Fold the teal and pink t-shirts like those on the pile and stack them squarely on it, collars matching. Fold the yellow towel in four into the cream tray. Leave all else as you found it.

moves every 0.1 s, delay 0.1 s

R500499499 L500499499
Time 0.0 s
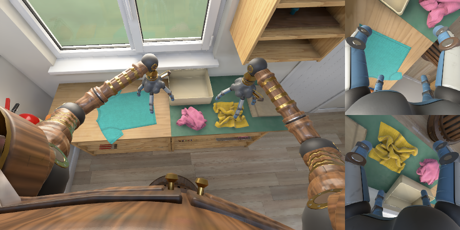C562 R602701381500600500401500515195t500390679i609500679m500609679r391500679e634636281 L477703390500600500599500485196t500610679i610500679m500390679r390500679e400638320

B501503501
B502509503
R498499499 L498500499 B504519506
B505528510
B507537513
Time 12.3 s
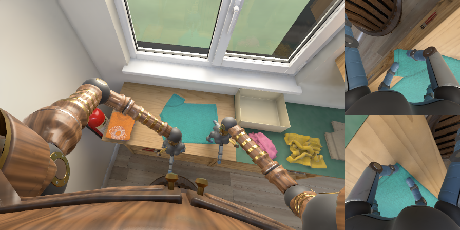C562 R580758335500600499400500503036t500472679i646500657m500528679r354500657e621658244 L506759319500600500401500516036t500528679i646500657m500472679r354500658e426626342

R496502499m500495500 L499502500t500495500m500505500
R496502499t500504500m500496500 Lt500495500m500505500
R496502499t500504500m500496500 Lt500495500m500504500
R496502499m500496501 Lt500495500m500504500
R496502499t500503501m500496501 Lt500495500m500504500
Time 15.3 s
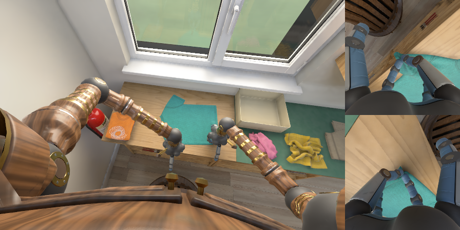C562 R576756331500600500400500503000t500490679i616500677m500510680r384500676e622658242 L506755316500600500401500516000t500508680i616500677m500489680r377500674e425626342

R500497487 L499498486r504500502
R500498487 L499499486r504500502
R499499486 L498499485r504500502
R499499485e502498490 L498499483
R499499484 L499499482r502500501
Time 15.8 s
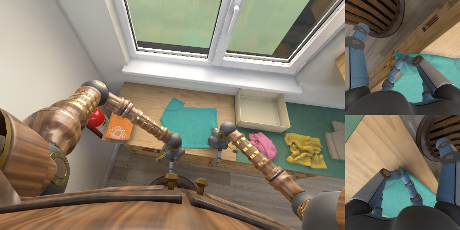C562 R576755325500600500400500503000t500490679i616500677m500510680r384500676e625657238 L506755309500600500401500516000t500508680i616500677m500489680r382500676e424628341

R499499483 L499500481r502500500
R499499483 L499500482
R498499484 L499499483r501500500
R499500487 L499500485
R499500490e508495500 L499500489
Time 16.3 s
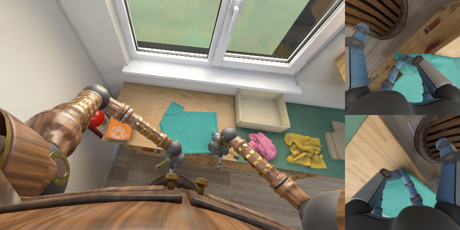C562 R576755317500600500400500503000t500490679i616500677m500510680r384500676e628655232 L506755300500600500401500516000t500508680i616500677m500489680r384500677e424631338

R499499494e507496503 L499500494
hold
hold
R499500499
L499499499
hold
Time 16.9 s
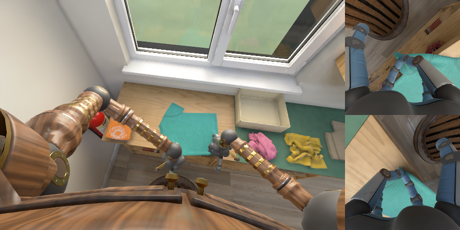C562 R575755315500600499400500503000t500490679i616500677m500510680r384500676e630653232 L506755298500600500401500516000t500508680i616500677m500489680r384500677e425632337

hold
L499500499
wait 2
R499497500 L499495500
R500495501 L499489502
R500494502 L499485506
R499494503 L499483508
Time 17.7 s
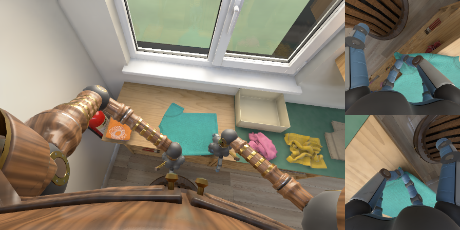C562 R576754315500600499400500503000t500490679i616500677m500510680r384500676e630653232 L505752298500600500401500516000t500508680i616500677m500489680r385500677e424631338

R499493504 L499481510e499485511
R499492505 L499480512
R499492506 L500480514
R499492506 L499482516
R499493507 L499483517
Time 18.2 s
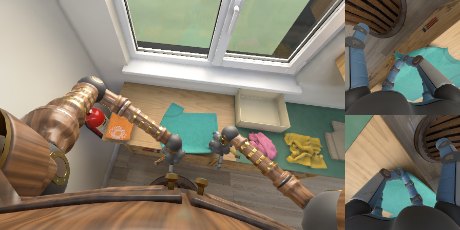C562 R576750318500600499400500503000t500490679i616500677m500510680r384500676e630653234 L505741306500600500401500516000t500508680i616500677m500489680r385500677e421622344

R499494508 L499484518
R499495508 L499487520
R500495509 L500489520
R500496509 L500490521
R499497509 L499492522
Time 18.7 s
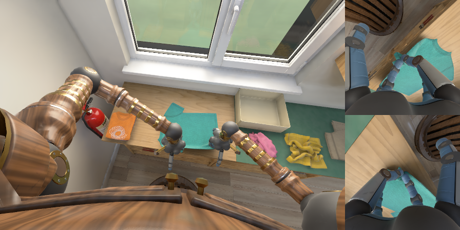C562 R576747323500600499400500503000t500490679i616500677m500510680r384500676e630654238 L506734317500600500401500516000t500508680i616500677m500489680r385500677e419614348

R499498509e493504506 L499495523
R499499509 L499497523
R500500510 L500499522
R500500510 L500501523e503491505
R499501510501500500500 L500504523
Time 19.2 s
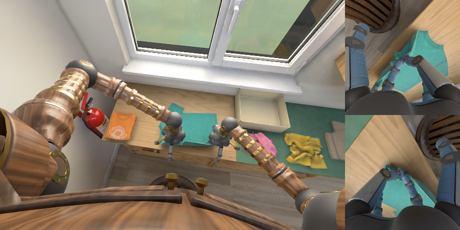C562 R576747329500600499400500503000t500490679i616500677m500510680r384500676e627655242 L506732330500600500401500516000t500508680i616500677m500489680r385500677e418609350

R499502509 L499506522
R499502509 L499508521
R499503508 L499510520
R500504508 L499512519
R500505508 L499513519501500500500
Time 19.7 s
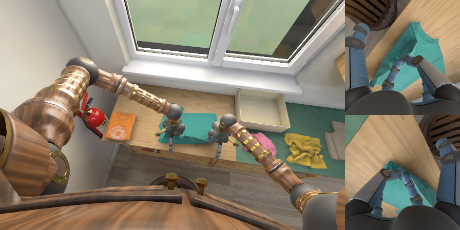C562 R576749334500600499400500503000t500490679i616500677m500510680r384500676e625656245 L506737342500600499401500516000t500508680i616500677m500489680r385500677e420609351

R500505507 L500515518
R499505506 L500517516
R499507505 L500518514e509507499
R500507505 L499518512e510507499
R500506504 L499518510
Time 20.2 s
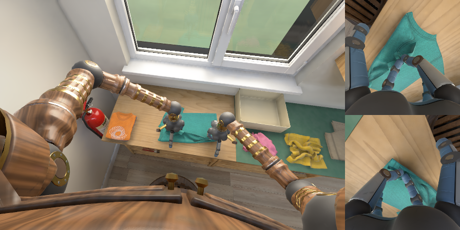C562 R576752339500600499400500503000t500490679i616500677m500510680r384500676e622657249 L506746352500600500401500517000t500508680i616500677m500489680r385500677e424612350

R500505503 L499517508
R500505502 L500514506
R500504501 L500511504
L499506501
hold
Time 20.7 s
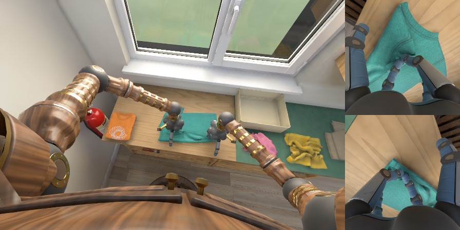C562 R576755340500600500400500503000t500490679i616500677m500510680r384500676e621658250 L506754355500600500401500517000t500508680i616500677m500489680r385500677e427616348

R499499499
hold
L499498499
R500498497 L499495496
R500496494 L500491493499500500500
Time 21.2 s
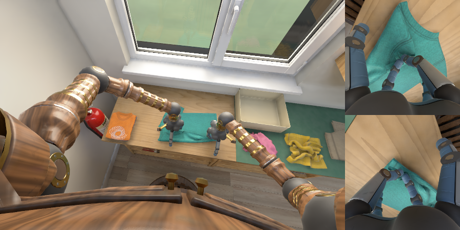C562 R576755340500600500400500503000t500490679i616500677m500510680r384500676e621658250 L506754355500600500401500517000t500508680i616500677m500489680r385500677e426616348

R499493492499500500500 L500486489498499500500
R499492489e500501496 L500483486
R500492487498500500500 L499482484499499500500
R500492487 L499481482498499500500e495490504
R500494487 L499482481498499500500
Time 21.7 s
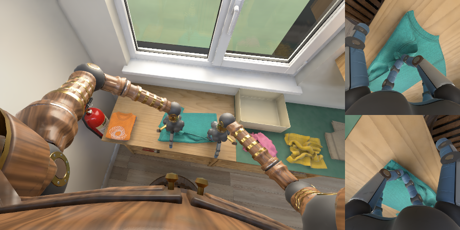C562 R576752335500600498400500503000t500490679i616500677m500510680r384500676e623657246 L506746349500600498401500515000t500508680i616500677m500489680r385500677e422612350

R499495486498500500500 L500484480498499500500
R499496486 L499486478497498500500
R499497486498499500500 L499486478497498500500
R500498485 L499487478497499501500
R499498485498500500500 L499489477497499501500
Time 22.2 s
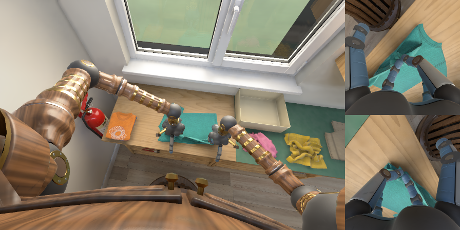C562 R576750329500600496400500502000t500490679i616500677m500510680r384500676e626656243 L506738339500600494401501512000t500508680i616500677m500489680r385500677e419610350

R499498486498500500500 L500490476497498500500e498499500
R499499486498499500500 L499490475497498500500e498499500
R500499486498499500500 L499492477497498500500e498501499
R499499487498499500500 L499494478497499500500
R499499490 L499495482497499500500
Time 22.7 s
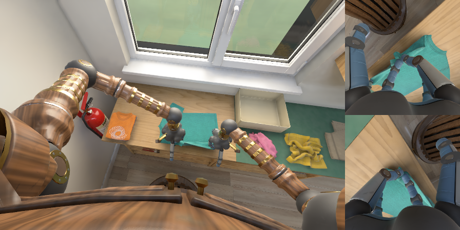C562 R576749321500600493400500501000t500490679i616500677m500510680r384500676e628654239 L506733326500599489400501509000t500508680i616500677m500489680r385500677e417610349

R499499492499500500500 L499497487
L499499492
hold
hold
hold
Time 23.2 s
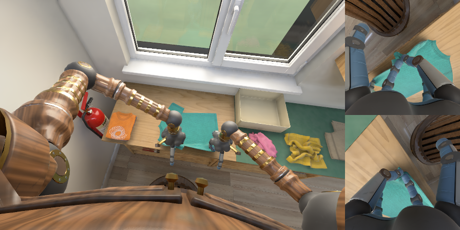C562 R576749318500600491400500501000t500490679i616500677m500510680r384500676e629654238 L506732320500599487400501508000t500508680i616500677m500489680r385500677e417611349

Lr503500500
L499499499r513500505
Lr516500505
Lr516500505
Lr516500504
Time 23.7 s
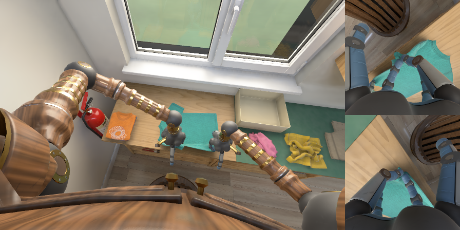C562 R576749318500600491400500501000t500490679i616500677m500510680r384500676e629654238 L506732320500599486400501508000t500508680i616500677m500489680r398500681e417611349

Lr516500503
Lr516500503
Lr516500502
Lr516500501
Lr516500500
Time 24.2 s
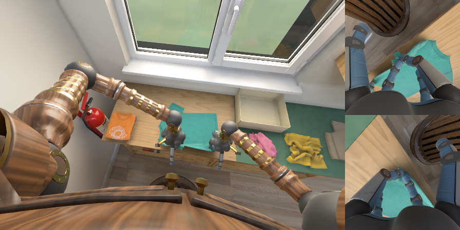C562 R576749318500600491400500501000t500490679i616500677m500510680r384500676e629654238 L506732320500599486400501508000t500508680i616500677m500489680r425500686e417611349

Lr516500500
Lr516500499
Rr507500502 Lr516500498
Rr511500504 Lr516500498
Rr516500505 Lr515500497
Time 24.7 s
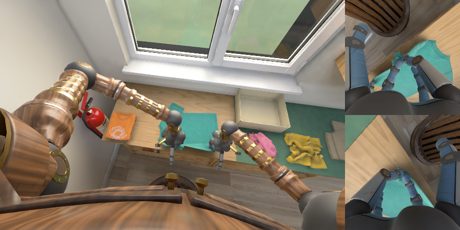C562 R576749318500600491400500501000t500490679i616500677m500510680r388500678e629654238 L506732320500599486400501508000t500508680i616500677m500489680r448500685e417611349

Rr516500505 Lr512500497
Rr516500504 Lr508500497
Rr516500503 Lm500539470r506500497
Rr516500503 Lr504500497
Rr516500502
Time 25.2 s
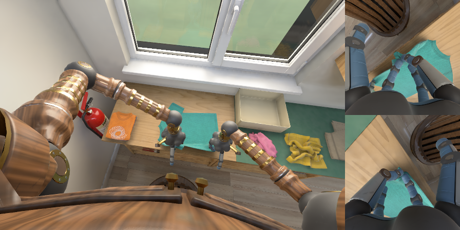C562 R576749318500600491400500501000t500490679i616500677m500510680r413500684e629654238 L506732320500599486400501508000t500509681i616500677m500489679r463500680e417611349

Rr516500501
Rr516500500
Rr516500500
Rr516500499
Rr516500498
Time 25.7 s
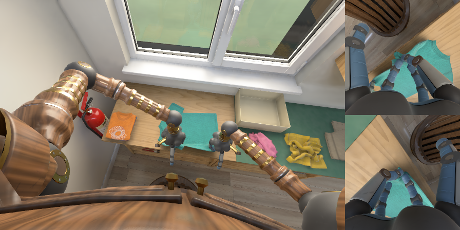C562 R576749318500600491400500501000t500490679i616500677m500510680r437500686e629654238 L506732320500599486400501508000t500508681i616500677m500489680r465500679e417611349

Rr516500498 L499500500499500500500
R500499501497500500500r515500497 L499500502497500500500
R500499504494500500500r513500497e490506513 L500500506496499500500
R499498507492499500500r509500497 L500500510493499501500
R499498508490499499500r506500497 L499500512491499501500
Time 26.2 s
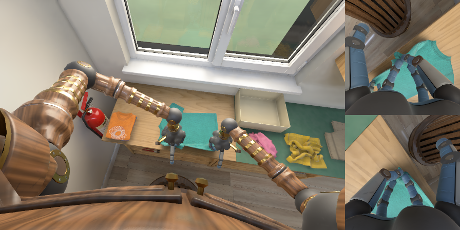C562 R576749319500599485400500501000t500490679i616500677m500510680r460500682e627655241 L506732322500598481400501507000t500508681i616500677m500489680r465500679e416611349

R500498509488500499500 L499501514489498500500
R500498510487500500500 L500503515488498500500
R499499510486499500500r501500499 L500503516488499500500
R499499509486499500500 L500503515488498500500
R499499509487499500500 L499504515488498500500e511509498
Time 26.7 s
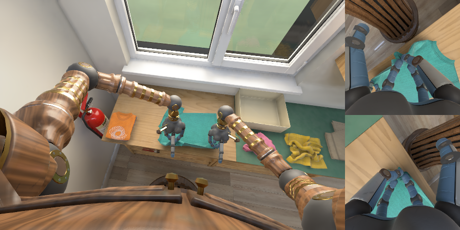C562 R576748324500592461400500499000t500490679i616500677m500510680r465500679e620657258 L506733330500592460400501504000t500508681i616500677m500489680r465500679e418612348

R499500509489500499500 L499505515489499501500e515510498
R500501509491500499500 L500506514491499501500e516513497
R500500508492500500500 L500508514492499500500e518513497
R500500508492500500500 L500511514493499500500e520514496
R500502507493500500500 L500513514493499501500
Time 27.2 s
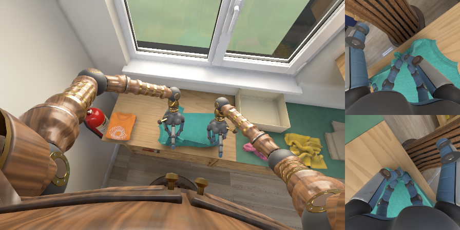C562 R576748328500582443400500499000t500490679i616500677m500510680r465500679e613654276 L506737338500582443400501502000t500508681i616500677m500489680r465500679e425618346

R500503507493500500500 L499515514493499501500
R499502507493500500500 L499516515493499501500
R499502506493500500500 L500517513493499501500
R500502506494500500500 L500516511494500501500
R500502504496500500500 L499513508496500500500
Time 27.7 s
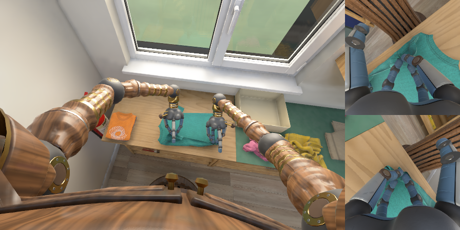C562 R576750332500572430400499499000t500490679i616500677m500510680r465500679e603648294 L506746346500572430400500500000t500508681i616500677m500489680r465500679e445629341

R500501502497500500500 L499509505498500500500
L499504502499500501500
hold
L499499499501500500500
hold
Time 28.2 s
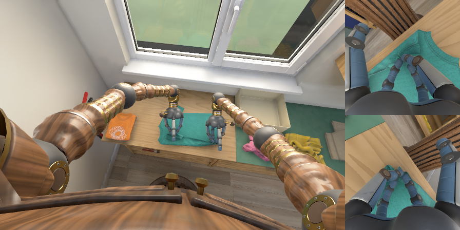C562 R576750333500570428400499500000t500490679i616500677m500510680r465500679e600647297 L506749348500569428400499500000t500508681i616500677m500489680r465500679e452631339

R499499499
hold
Rt500492500m500506501
R500499498499500500500 L500498498
Rt500492500
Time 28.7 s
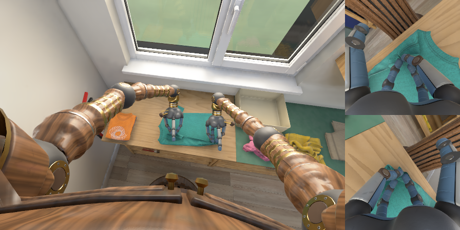C562 R576750333500569428400499500006t500486678i616500677m500511679r465500679e599647297 L506749348500570428400499500000t500508681i616500677m500489680r465500679e451631339

Rt500491499m500507501
Rt500491499m500507501
Rt500490501m500507501
Rt500493501m500507500
Rm500507500
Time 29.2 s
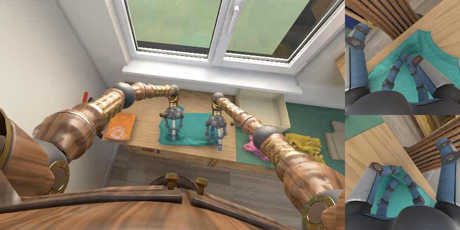C562 R576750333500569428400499499029t500473679i616500677m500521681r465500679e599647298 L506749348500570428400499500000t500508681i616500677m500489680r465500679e451631340

Rm500507500
Rm500507500
Rm500505499
Rm500502498
hold
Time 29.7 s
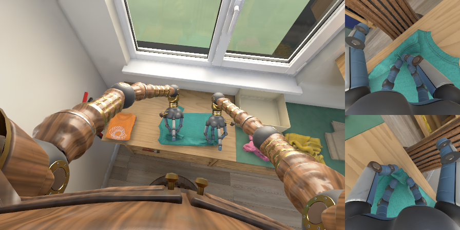C562 R576750333500569428400499499040t500470679i616500677m500530680r465500679e599647298 L506749348500570428400499500000t500508681i616500677m500489680r465500679e451631340

hold
hold
hold
R500498498
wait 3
Lt500492494m500517489
L499499499t500512503m500494501
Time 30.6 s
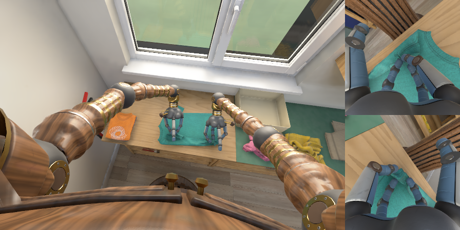C562 R576750333500569428400499499040t500470679i616500677m500530678r465500679e599647297 L506749348500570428400499500000t500508681i616500677m500489680r465500679e451631340

Lt500512503
Lt500512503m500493501
Lt500512502m500493501
Lt500512501m500493500
Lt500510499m500493500
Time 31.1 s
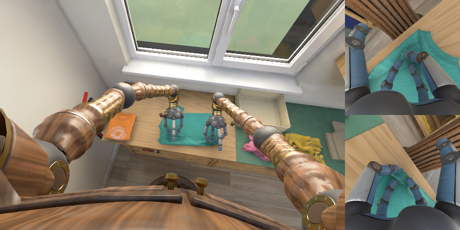C562 R576750333500569428400499499040t500470679i616500677m500530678r465500679e599647297 L506749348500570428400499500021t500524684i616500677m500483680r465500679e452631339

Lt500508499m500493500
Lt500502497m500493500
Lt500496496m500493500
Lt500495496m500495499
hold
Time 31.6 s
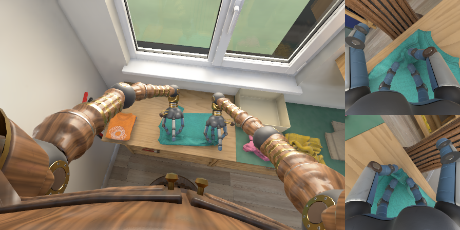C562 R576750333500569428400499499040t500470679i616500677m500530678r465500679e599647297 L506749348500570428400499500040t500533681i616500677m500473679r465500679e452631339

R499499499501500500500 L499499499
R499499503503500500500 L499498503503500500500
R500499507506500500500 L499498508506500500500
R500498511509500500500 L499497514509500500500e492490508
R499499514511500500500 L500498517511500500500e490487509
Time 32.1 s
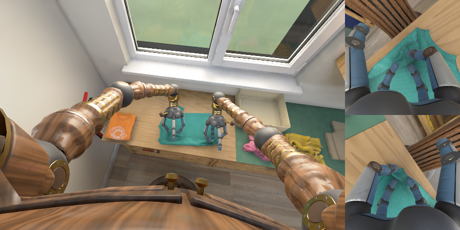C562 R576750335500572431400499499040t500470679i616500677m500530678r465500679e601647296 L506749350500573431400499500040t500530679i616500677m500470679r465500679e449630341

R499499517513500499500 L499497519513499500500e486486510
R500498518514501499500 L499497519514499500500e484486509
R500497517514503499500 L499495519514497501500e483485508
R500496517514505499500 L499495517514495501500e484486508
R501495517514506499500 L499494516514494501500
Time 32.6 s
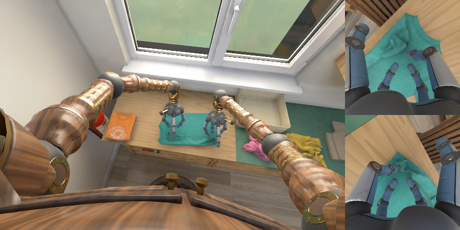C562 R576750347500588453400501502040t500470679i616500677m500530678r465500679e610649287 L506748362500588453400498496040t500530679i616500677m500470679r465500679e437620347

R501494517514506498500 L499493515514494502500
R500493516514506498500 L499493514513494502500
R500491516514506498500 L499492514513494501500
R501490515514507498500 L499491513514494501500
R501489514513506499500 L500490512514494501500e495483508
